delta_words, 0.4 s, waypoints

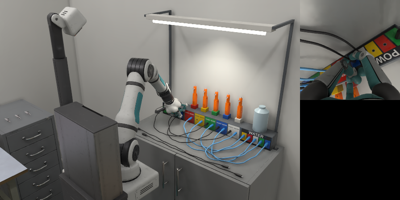R 149 835 1693, 36 84 40, 56 -54 63, 39, tips 0 28 100, 8 -2 143, 16 22 108, -16 22 108, -9 -2 143. Base. Camera 875, -1 39 92, 100 3 0

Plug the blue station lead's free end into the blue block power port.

R right 1 away 1 tipaway 0t500500499i511497500m500500501r500500500l489497500 B500500500
